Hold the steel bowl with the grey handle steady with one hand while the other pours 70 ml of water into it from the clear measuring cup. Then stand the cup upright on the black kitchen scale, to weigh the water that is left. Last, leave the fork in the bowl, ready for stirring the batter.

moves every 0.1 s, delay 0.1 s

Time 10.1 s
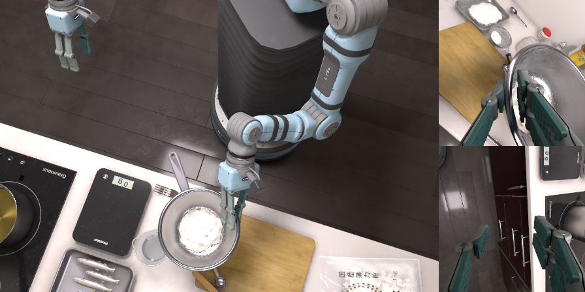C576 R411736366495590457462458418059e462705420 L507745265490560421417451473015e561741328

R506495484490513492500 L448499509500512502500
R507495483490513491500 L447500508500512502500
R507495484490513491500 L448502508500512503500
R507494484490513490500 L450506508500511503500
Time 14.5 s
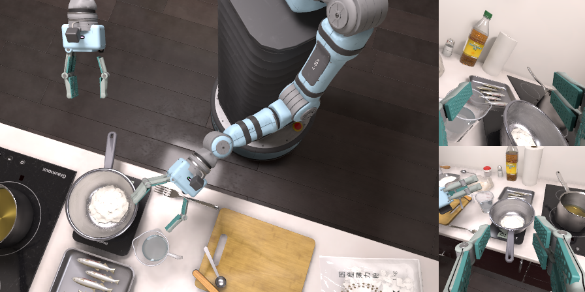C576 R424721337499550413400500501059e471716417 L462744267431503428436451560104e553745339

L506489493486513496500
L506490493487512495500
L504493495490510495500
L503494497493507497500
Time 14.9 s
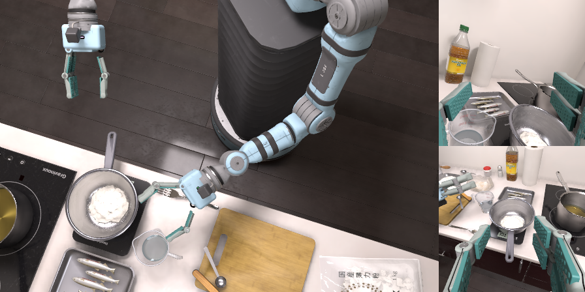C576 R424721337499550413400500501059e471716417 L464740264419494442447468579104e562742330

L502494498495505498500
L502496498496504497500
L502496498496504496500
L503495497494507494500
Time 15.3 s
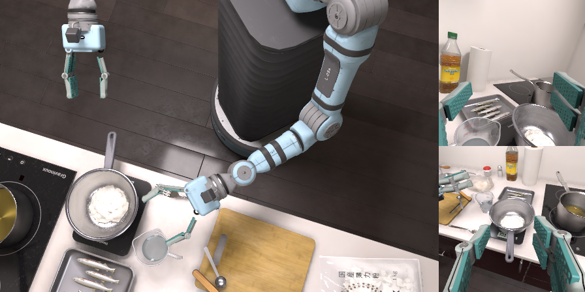C576 R424721337499550413400500501059e471716417 L465738262414493450453478585104e565740325

L505492495492510491500
L507491493491512489500
L507490492490513489500
L507490492491513488500
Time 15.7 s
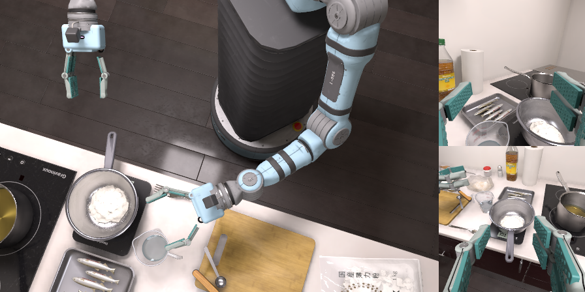C576 R424721337499550413400500501059e471716417 L467735260407498462463492592104e569736318

L507489492492512487500
L508489491494511486500
L508488491495510485500
L509488489497509483500
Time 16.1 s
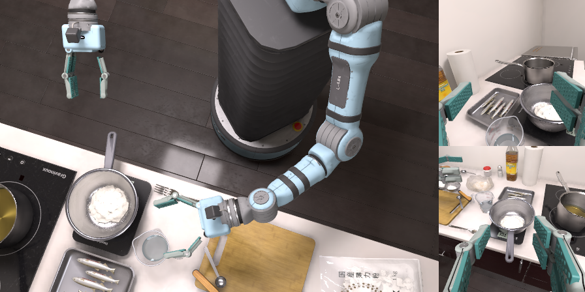C576 R424721337499550413400500501059e471716417 L470731257403512479480509598104e571727309

L511487488499507482500
L511488488501504484500
L511489488503503485500
L509491491503501489500
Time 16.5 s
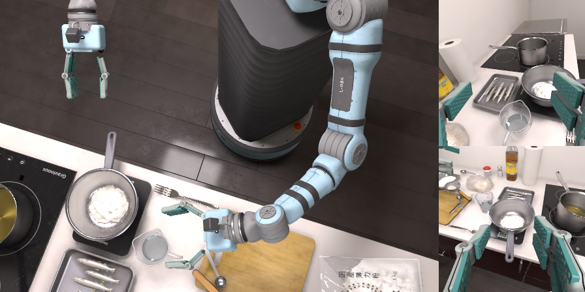C576 R424721337499550413400500501059e471716417 L475726252407535489493514599104e569717301

L507493494503500492500
L504496497
hold
hold
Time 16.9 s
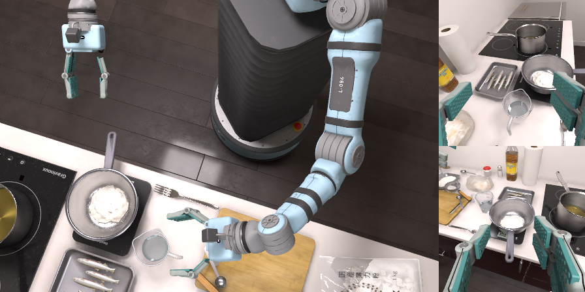C576 R424721337499550413400500501059e471716417 L478723249412546491496510599104e566712298

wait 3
L499500501
hold
L499500501
hold
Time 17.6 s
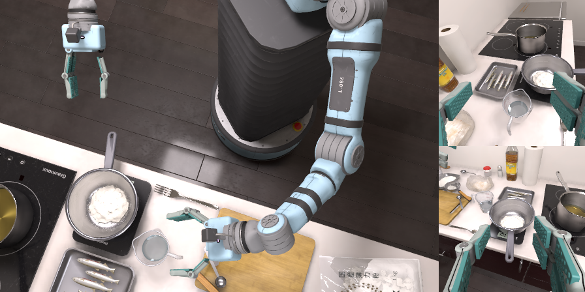C576 R424721337499550413400500501059e471716417 L477724249412546491496511599104e566712298

hold
L500500500
R500504500e501504500 L500504500e500504500
R500510500e501510500 L500509500e500510500
R501516500e500517500 L500516500e500516500
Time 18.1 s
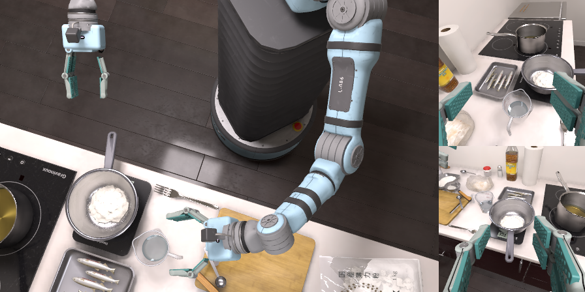C576 R424722337499550413400500501059e471716417 L477724249412546491496511599104e566713299

R500520500e501521500 L500521500e500521500
R500526500e501524500 L500526500e500524501
R500525500e501524500 L500525500e500523500
R500523500e501523500 L500523500e500522500
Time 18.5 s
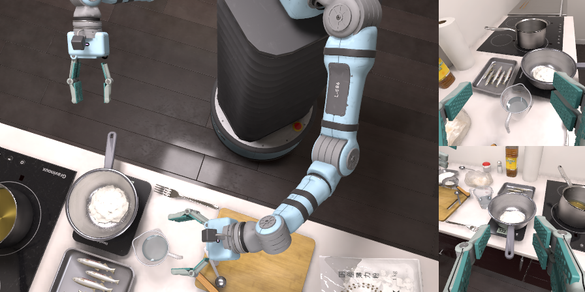C576 R424731337499550413400500501059e472725417 L477733249412546491496511599104e566721299

R500521501e500522500 L501522501e500522500
R500520501e500522500 L501520501e500521500
R500519500e500521500 L500519500e500520500
R500521500e500521500 L500520500e499521500
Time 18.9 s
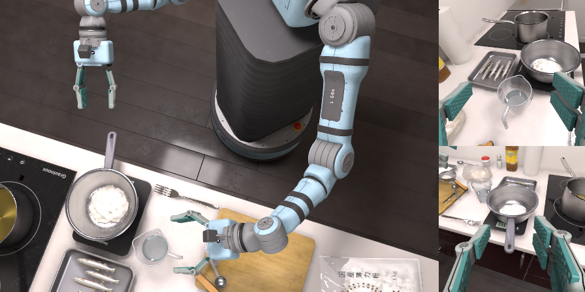C576 R424740337499550413400500501059e472734417 L477743249412546491496511599104e566730299

R500521500e500522500 L500520500e499521500
R500520500e500521500 L500520500e500521500
R500520500e500521500 L500521500e500521500
R500520501e500521500 L500521501e500521500
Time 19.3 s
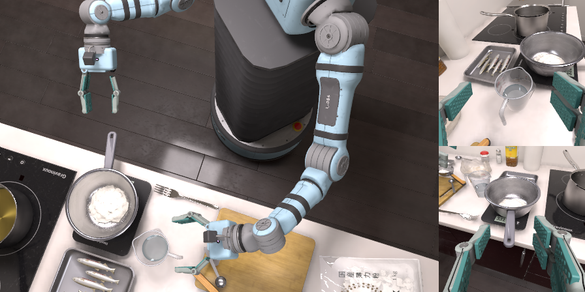C576 R424749336499550413400500501059e472743417 L477751249412546491496511599104e566739299

R500520501e500521500 L500520501e500520500
R500521501e500521500 L500521500e500521500
R500520500e500521500 L500520500e499520500
R500520500e500521500 L500520500e500521500
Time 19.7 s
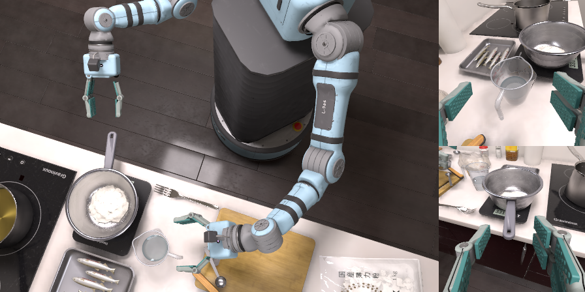C576 R424758337499550413400500501059e472752417 L477760249412546491496511599104e566748299

R500518500e500520499 L500518500e500520499
R500515500e499519499 L500514500e500519499
R500509500e499512499 L500508501e500512499
hold
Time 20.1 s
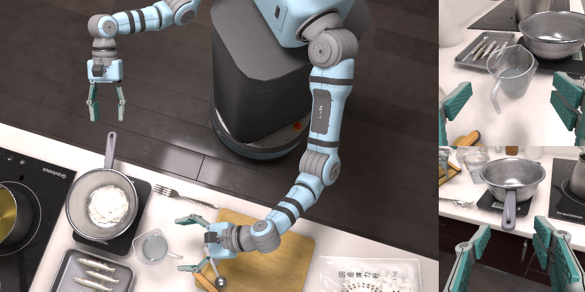C576 R424765337499550413400500501059e471760417 L477768249412546491496510599104e566756299

hold
hold
hold
L500501500
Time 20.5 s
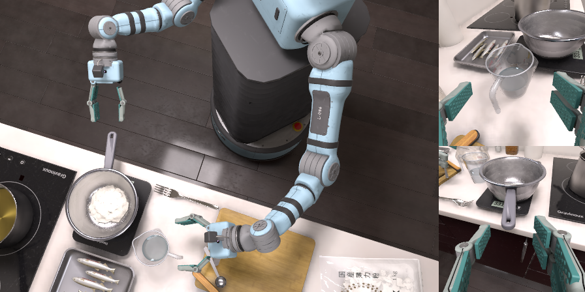C576 R424766337499550413400500501059e471761417 L477768249412546491496511599104e566757298

R500501499 L499502499
R501502496500501500500 L496503499
R502505492 L490506498
R502508486500502500500 L483510497
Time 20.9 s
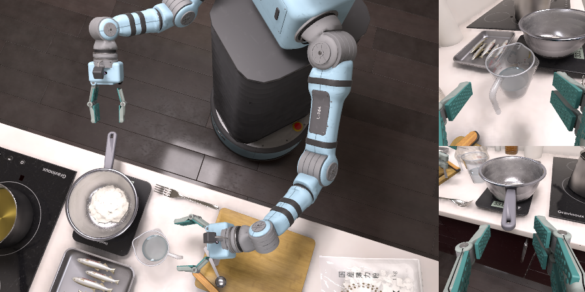C576 R425767335498550413400500502059e472761416 L476769249412546491496511599104e565757299

R502510481 L478513496500499499500
R502512477500502500500 L475514496
R502512477500502500500 L475514496
R501511480 L477513496
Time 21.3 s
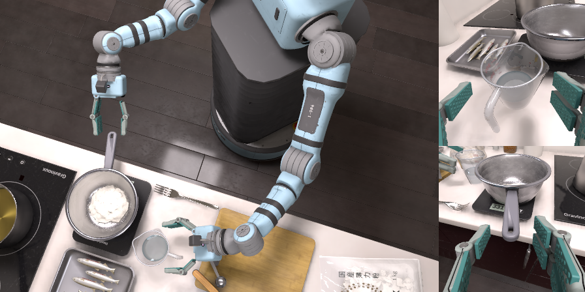C576 R426771327497550414400500504059e474759412 L467775247412547491496510599104e554757300

R501509483 L480511497
R500507486 L484508498
R499506489500501500500 L488506499
R499504493 L492504500
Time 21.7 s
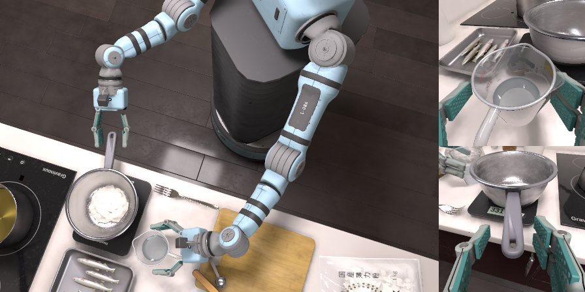C576 R426775320496550414400501505059e473754409 L459779246412547491496510599104e543753301

R500502496 L496503500
hold
hold
L500500500
R500500501500500500463 L500500500500500500472
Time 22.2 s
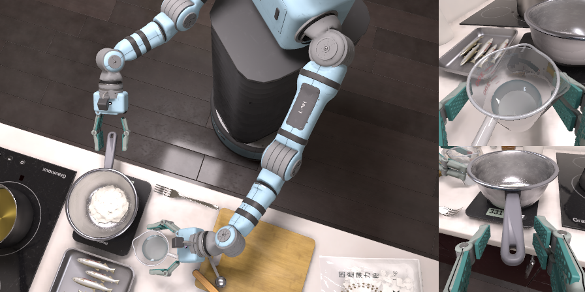C576 R426776318495550414400500506059e473752408 L457780246412547491495511599104e541752302

hold
hold
R500500500
R500500500500500500496
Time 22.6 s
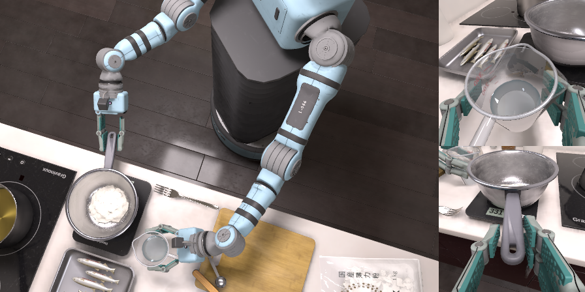C576 R426776318495550414400501506025e473752408 L457780246412547491495511599082e541752302

hold
R500500500500500500495
L500500500500500500490
hold
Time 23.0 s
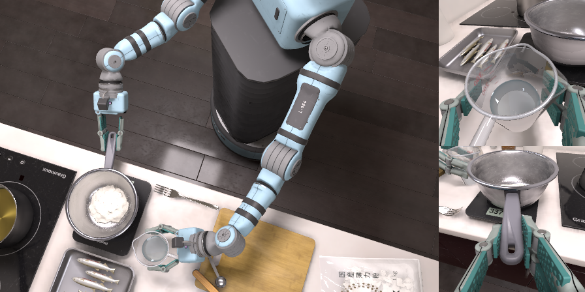C576 R426776318496550414400501505025e473752408 L457780246412547491495511599082e541752302

hold
hold
hold
hold
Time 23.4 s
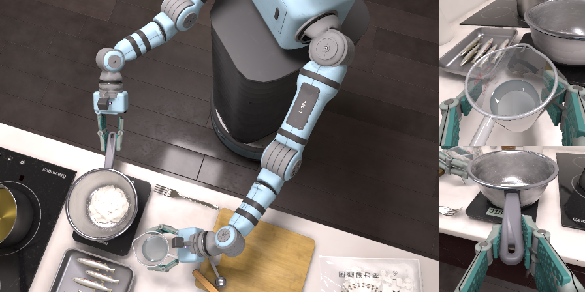C576 R426776318496550414400501505025e473752408 L457780246412547491495511599082e541752302

hold
hold
hold
hold
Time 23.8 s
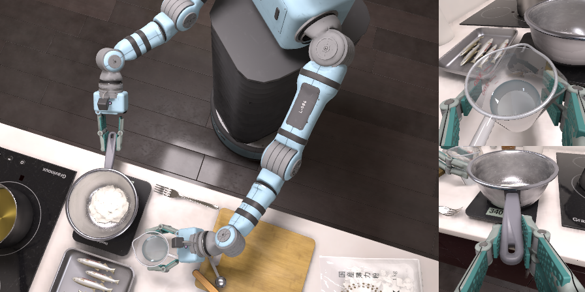C576 R426776318496550414400501506025e473752408 L457780246412547491495511599082e541752302

L501500499
hold
hold
hold
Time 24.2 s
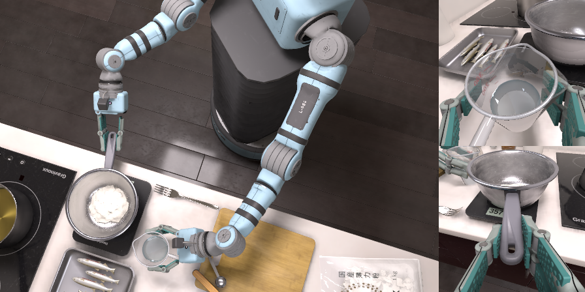C576 R426776318496550414400501506025e473752408 L458780246412547491495511599082e541752302

L500498500
L501493499
L500484500
L500475501
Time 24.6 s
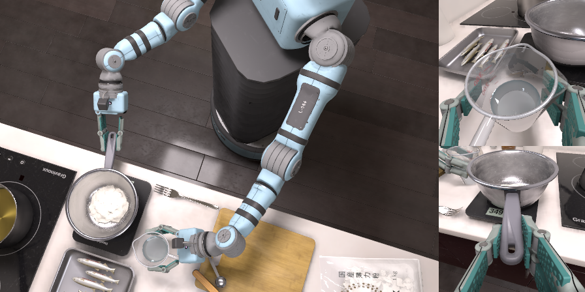C576 R426776318496550414400501505025e473752408 L458779246412547491495511599082e541751302

L500465501
L499458501
L498457502499501499500
L498460503497503498500
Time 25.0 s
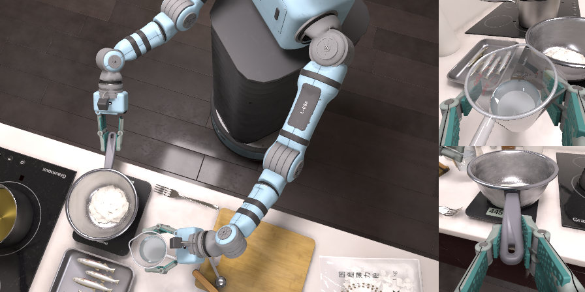C576 R426776318495550414400501506025e473752408 L458766246412547490495511599082e541749300

L496468506495505497500
L494477509494506495500
L492487512492507493500
L492493514490509492500
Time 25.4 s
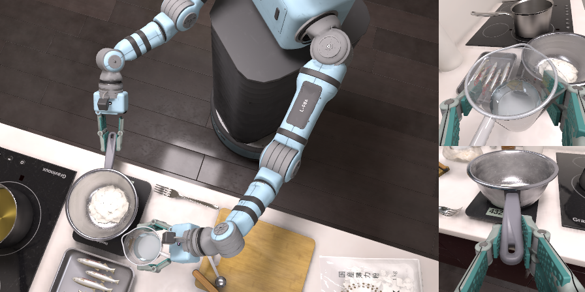C576 R426776318495550414400501506025e473752408 L456753248415551493502517599082e538742299

L491496514489510492500
L491497513488510492500
L490497513488510492500
L489498513488510492500
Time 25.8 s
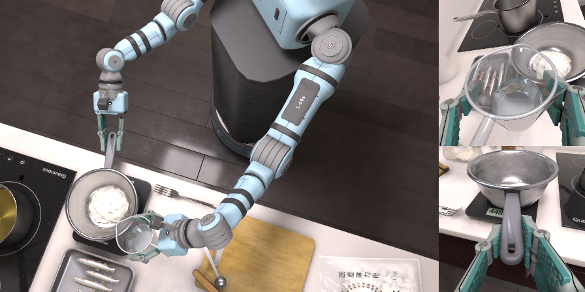C576 R426776318495550414400501506025e473752408 L452751253421561495518531593082e532738301

L489498512488509493500
L488499512487510493500
L488499511488510494500
L487499510487509494500
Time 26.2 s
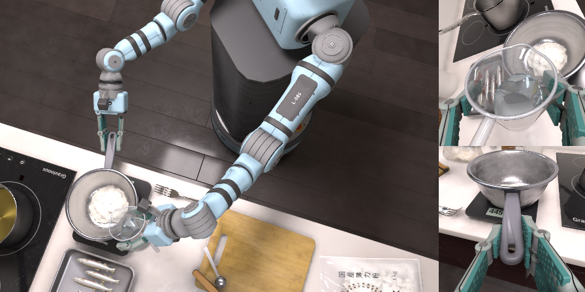C576 R426776318495550414400501506025e473752408 L448750258427568494534544583082e526734305

L488500508488508495500
L489500508490507496500
L493500506493505498500
L496499503495503499500
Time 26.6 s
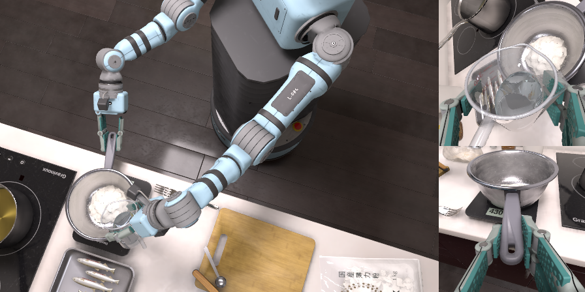C576 R426776318496550414400501505025e473752408 L442751262431572491548554569082e521731308

L498499501498502499500
hold
hold
L501499501
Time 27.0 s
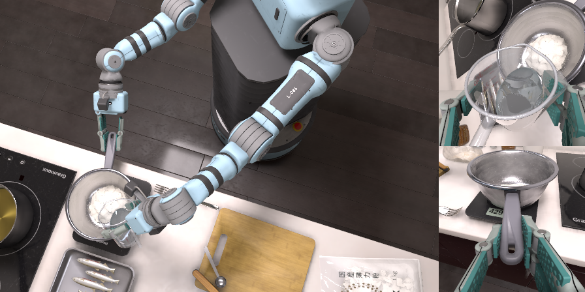C576 R426776318496550414400501506025e473752408 L441751263432573490551556565082e519729309

hold
hold
hold
L500499501499500500500
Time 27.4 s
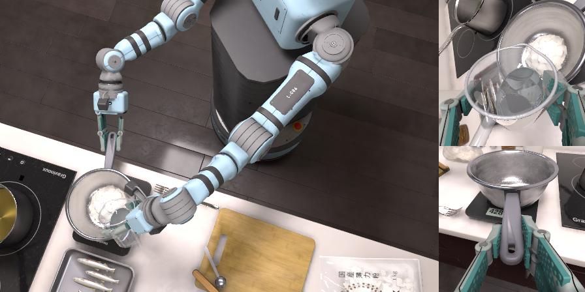C576 R426776318496550414400501506025e473752408 L441751263432573490551556565082e519730309

hold
hold
hold
hold
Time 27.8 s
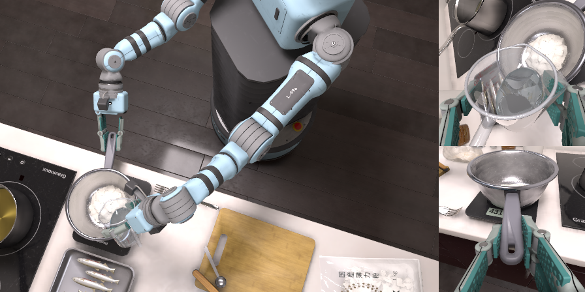C576 R426776318496550414400501506025e473752408 L441751263432573490551556565082e519730309

hold
hold
hold
hold
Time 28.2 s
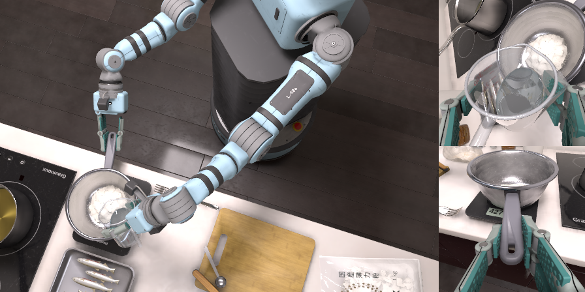C576 R426776318496550414400501506025e473752408 L441751263432573490551556565082e519730309

hold
L500500500499501500500
R500501500 L499500501498502500500
L497500502496503499500
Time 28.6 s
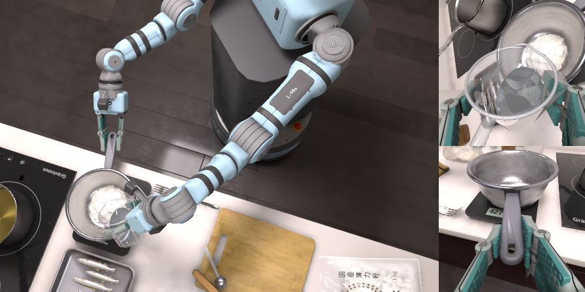C576 R426776318496550414400501506025e473752408 L441751263432573490551557564082e519730309

L495500502493504499500
L494501502492506498500
L494502502491507498500
L494501502491506499500
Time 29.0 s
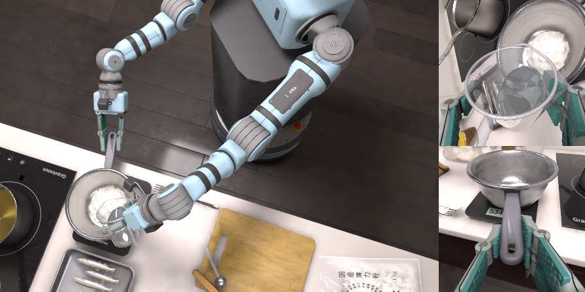C576 R426776318496550413400501505025e473752408 L439751264433573488556561556082e518730310

L495501502492506499500
L496502501493505499500
L497501500493505499500
L498501500494505500500
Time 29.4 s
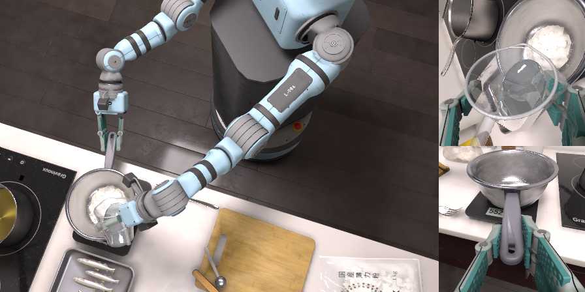C576 R426776318496550413400501505025e473752408 L437752264433573485562566544082e517731312

L498501501494505500500
L498501500494504499500
L497501500494504499500
L497501501495505500500
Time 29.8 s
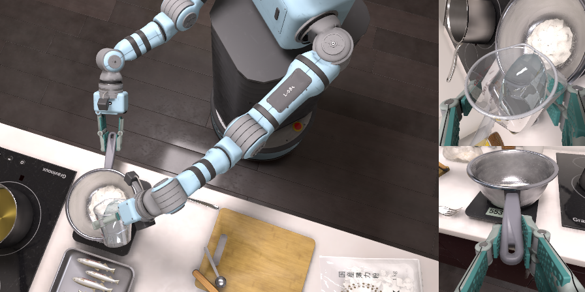C576 R426776318496550413400501505025e473752408 L436753264433572483565569533082e517732312

L498502501495505500500
L498501500495504500500
L498501500495503500500
L499500501496503500500
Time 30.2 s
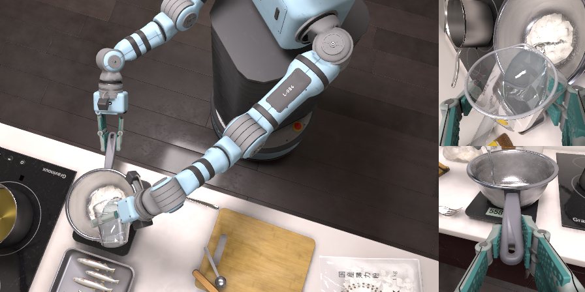C576 R426776318496550413400501505025e473752408 L435754264432571482567570524082e516733313

L499500501497502500500
L499501500497502500500
L499501500497502500500
L499500500498502500500
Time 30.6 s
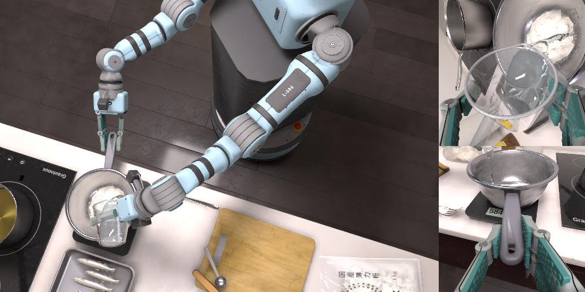C576 R426776318496550413400501505025e473752408 L434754265431570481568571517082e516735313

L499500501498502500500
hold
hold
L500500500499500500500
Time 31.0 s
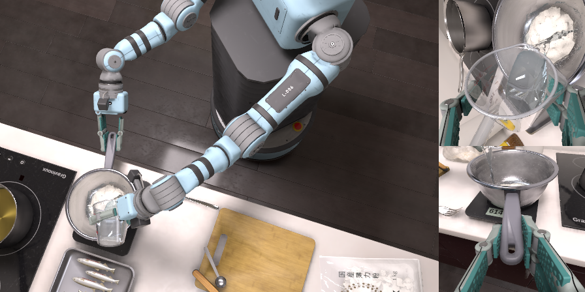C576 R426776318496550413400501505025e473752408 L434754265431570481568572514081e516735313

hold
L500500500499501500500
hold
hold
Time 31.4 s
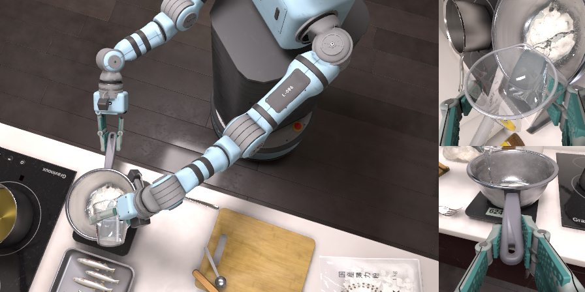C576 R426776318496550413400501505025e473752408 L434755265431569480568572513081e516736313

hold
L500500500499500500500
hold
L500500500499501500500
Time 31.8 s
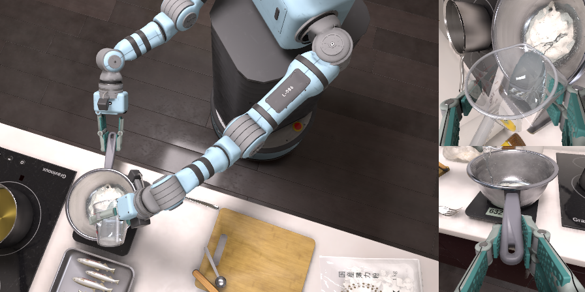C576 R426776318496550413400501506025e473752408 L434755265431569480568572512081e516736313

hold
hold
hold
L499500501
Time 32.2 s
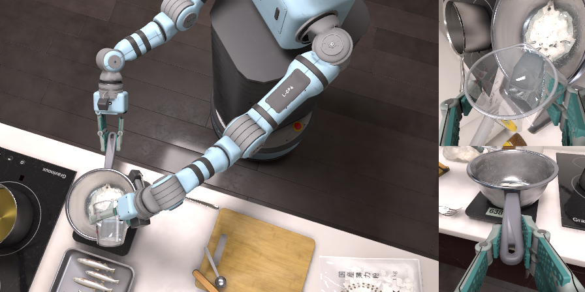C576 R426776318496550413400501505025e473752408 L434755265430569480569572511081e516736313

hold
L501499500501499500500
L502498499503498500500
L503497499506496500500
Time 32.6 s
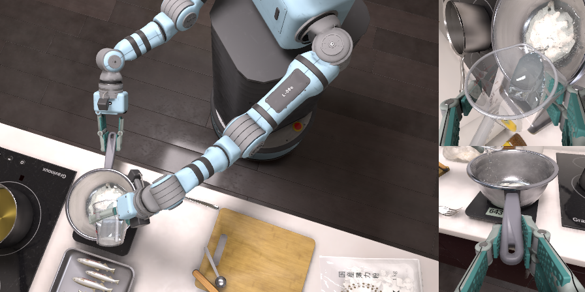C576 R426776318496550413400501505025e473752408 L434755265431569480568572511081e516736313

L503496499508493500500
L504496499510492500500
L505496500511491501500
L506495500512490501500
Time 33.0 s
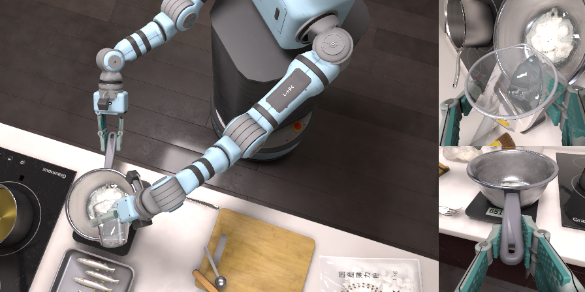C576 R426776318495550413400501506025e473752408 L435754264432571482567570525081e516733313

L506496500513490501500
L506496500514490502500
L507496499513489503500
L510496498513488503500
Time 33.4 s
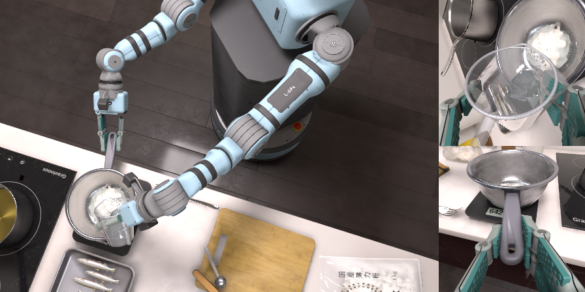C576 R426776318495550413400501506025e473752408 L438752264433573486560564548081e517731311

L511497497512487504500
L512497496512487505500
L513497494512486505500
L514498494512486505500
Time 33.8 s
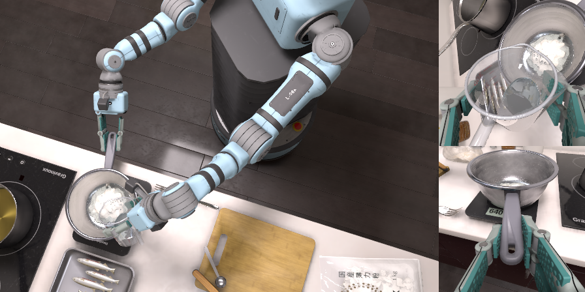C576 R426776318496550413400501505025e473752408 L442750263431571486545557569081e521736309

L514499493512486505500
L512499493511486506500
L511499492510486507500
L510500491510486508500
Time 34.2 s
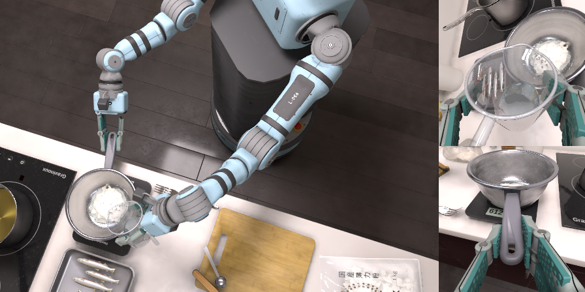C576 R426776318495550413400501506025e473752408 L448750260429568484525546585081e525741307

L510501490510486508500
L510501490509486509500
R500500500500500500518 L509501490508486509500
L508502488508486509500
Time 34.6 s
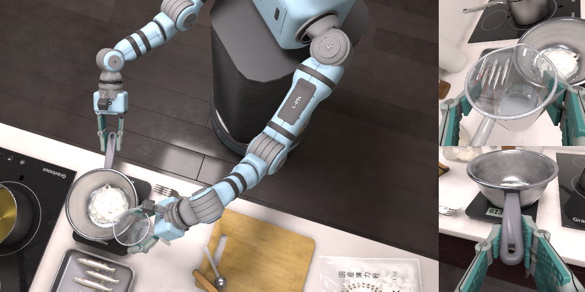C576 R426776318496550413400501505025e473752408 L452750256425562478501535594081e532747305

L507502487508487510500
L507501487507486511500
L507503487506486511500
L506508488505488509500
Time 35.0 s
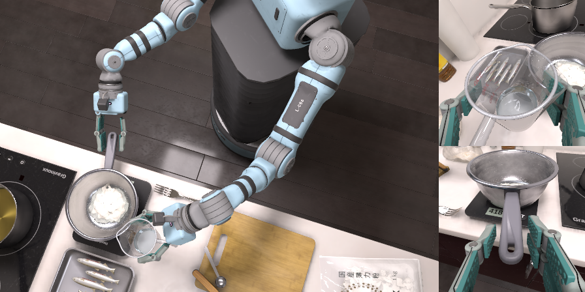C576 R425776318496550413400501505043e473752408 L455751251422554469477522595081e537752304

L505514490504490508500
L504522493503493505500
L503529496502496503500
L501533498
